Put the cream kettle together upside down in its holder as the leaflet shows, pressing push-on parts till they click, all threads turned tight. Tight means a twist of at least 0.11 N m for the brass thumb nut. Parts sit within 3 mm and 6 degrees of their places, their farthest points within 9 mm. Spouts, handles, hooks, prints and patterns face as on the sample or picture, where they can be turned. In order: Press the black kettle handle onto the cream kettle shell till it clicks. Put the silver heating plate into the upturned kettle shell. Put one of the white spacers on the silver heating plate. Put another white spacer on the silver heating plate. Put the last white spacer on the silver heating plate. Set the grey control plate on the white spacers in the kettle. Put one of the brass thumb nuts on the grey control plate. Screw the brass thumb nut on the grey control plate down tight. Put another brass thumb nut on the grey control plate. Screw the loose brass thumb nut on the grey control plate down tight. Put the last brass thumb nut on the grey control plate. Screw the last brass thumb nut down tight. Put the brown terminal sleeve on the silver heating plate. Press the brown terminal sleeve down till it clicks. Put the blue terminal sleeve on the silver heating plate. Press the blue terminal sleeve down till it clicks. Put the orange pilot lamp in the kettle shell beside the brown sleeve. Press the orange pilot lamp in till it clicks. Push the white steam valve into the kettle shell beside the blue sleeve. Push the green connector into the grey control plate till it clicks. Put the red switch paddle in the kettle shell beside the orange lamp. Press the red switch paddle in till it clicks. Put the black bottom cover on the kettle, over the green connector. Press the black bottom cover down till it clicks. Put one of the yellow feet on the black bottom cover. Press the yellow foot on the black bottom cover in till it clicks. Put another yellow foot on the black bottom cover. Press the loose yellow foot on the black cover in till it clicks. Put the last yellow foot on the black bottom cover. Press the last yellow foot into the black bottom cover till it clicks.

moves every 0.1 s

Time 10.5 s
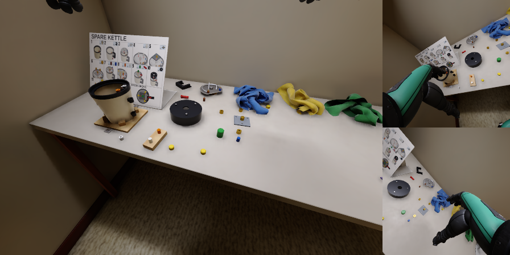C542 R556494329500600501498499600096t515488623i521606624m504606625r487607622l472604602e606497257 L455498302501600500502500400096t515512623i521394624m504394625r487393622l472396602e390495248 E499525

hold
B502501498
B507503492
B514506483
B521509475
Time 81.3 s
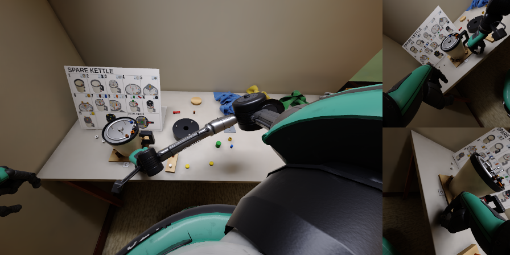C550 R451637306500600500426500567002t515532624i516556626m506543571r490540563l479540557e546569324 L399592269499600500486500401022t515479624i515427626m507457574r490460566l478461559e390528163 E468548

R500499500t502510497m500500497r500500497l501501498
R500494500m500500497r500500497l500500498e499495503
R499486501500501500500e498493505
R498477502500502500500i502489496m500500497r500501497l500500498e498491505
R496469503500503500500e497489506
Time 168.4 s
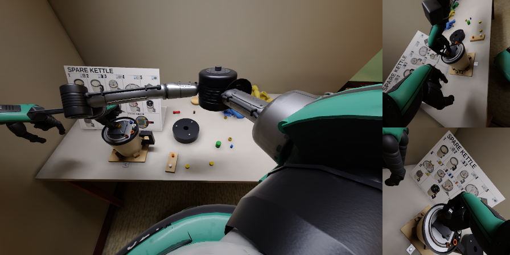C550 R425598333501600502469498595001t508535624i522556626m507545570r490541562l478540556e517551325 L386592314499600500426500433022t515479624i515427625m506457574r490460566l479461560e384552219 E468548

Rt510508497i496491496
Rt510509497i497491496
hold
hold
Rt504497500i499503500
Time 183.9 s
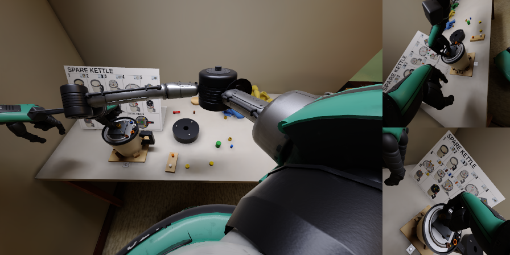C550 R425598333501600502469498595000t507535624i523556626m507545570r490541562l478540556e517551325 L386592314499600500426500433022t515479624i515427625m506457574r490460566l479461560e384552219 E468548

Ri496491496
Rt510508497i496491496
Rt510510497
hold
Rt505497500i499502500
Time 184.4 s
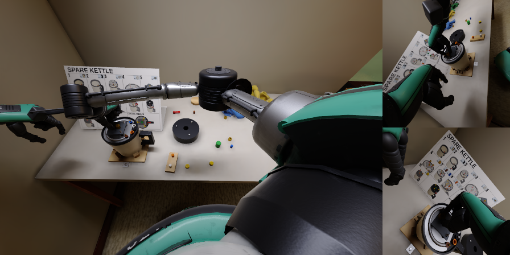C550 R425598333501600502469498595003t512533624i516557625m507545570r490541562l478540556e517551325 L386592314499600500426500433022t515479624i515427625m506457574r490460566l479461560e384552219 E468548

Rt505494500i499505500
Rt504494500i499506500
Rt498496500i502504500
Rt491500500i508500500
Rt487504500i512496500
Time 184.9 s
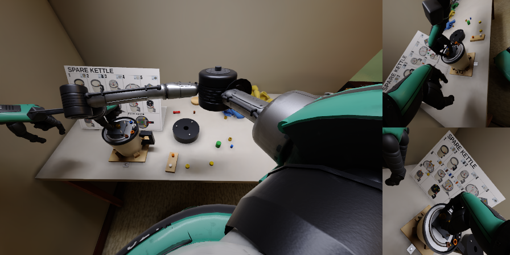C550 R425598332501600502469498595011t510528624i521562625m507545570r490541562l478540556e517551325 L386592314499600500426500433022t515479624i515427625m506457574r490460566l479461560e384552219 E468548

Rt488506500i510494500
Rt495507500i504493500
Rt503509500i497491499
Rt508512499i494488497
Rt510508499i494490497
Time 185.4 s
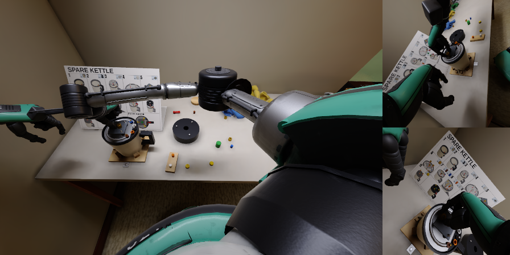C550 R425598333501600502469498595000t505537625i526555626m507545570r490541562l478540556e517551325 L386592314500600500426500433022t515479624i515427625m506457574r490460566l479461560e384552219 E468548

Rt509506499
Rt509506499
Rt510507498i496492496
Rt510508498
Rt510508497i495491495
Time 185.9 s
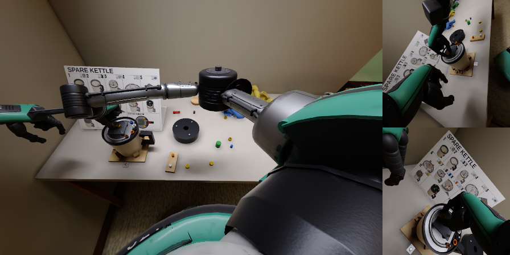C550 R425598333501600502469498595002t508534625i522557626m507545570r490541562l478540556e517551325 L386592314499600500426500433022t515479624i515427625m506457574r490460566l479461560e384552219 E468548

Rt511509497i496490496
Ri497490496
Rt509510497
Rt505498500i498501500
Rt504496500i498503500
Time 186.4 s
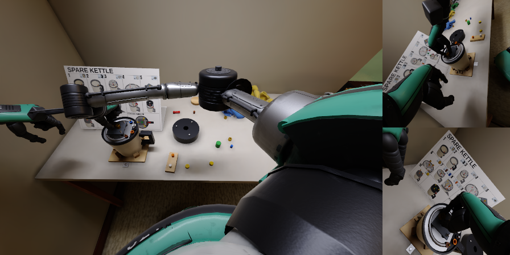C550 R425598333501600502469498595005t514532624i516558626m507545570r490541562l478540556e517551325 L386592314499600500426500433022t515479624i515427625m506457574r490460566l479461560e384552219 E468548

Rt503494500i498505500
Rt500496500i500504500
Rt494498500i506502500
Rt489503500i511498500
Rt487506500i512494500
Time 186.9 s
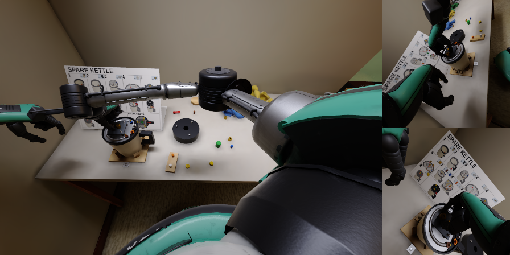C550 R425598333501600502469498595010t508529625i524561626m507545570r490541562l478540556e517551325 L386592314499600500426500433022t515479624i515427625m506457574r490460566l479461560e384552219 E468548

Rt492507500i507493500
Rt500508500i500492499
Rt507511499i495489497
Rt509512498i493488496
Rt509506499i495491497
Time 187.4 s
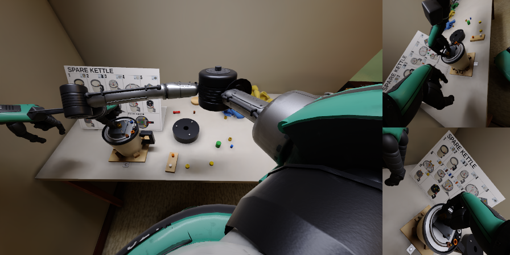C550 R425598333501600502469498595000t505537625i525555626m507545570r490541562l478540556e517551325 L386592314499600500426500433022t515479624i515427625m506457574r490460566l479461560e384552219 E468548

hold
Rt510506499i496491497
Rt510507498i495491496
Rt511507498i495491496
Rt511509497i495490495
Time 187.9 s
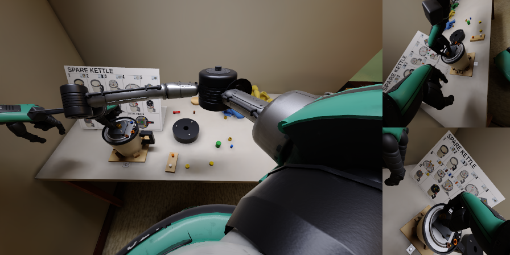C550 R425598333501600502469498595003t509534625i521557626m507545570r490541562l478540556e517551325 L386592314499600500426500433022t515479624i515427625m506457574r490460566l479461560e384552219 E468548

Rt510509497i496490496
Rt509510497
Rt508511497
Rt505508497i501492497
Rt503500499i500499499
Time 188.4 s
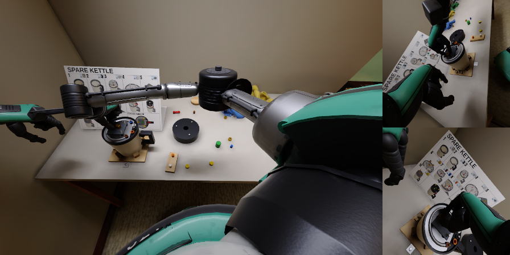C550 R425598333501600502469498595004t514532624i516558626m507545570r490541562l478540556e517551325 L386592314499600500426500433022t515479624i515427625m506457574r490460566l479461560e384552219 E468548

Rt503495500i499505500
Rt503495500
hold
Rt500498500
hold
Rt500501500i500501500
Rt500501500i500502500m500500502r500500501
Rt499501500i500503500m499499504r500500502l500500502
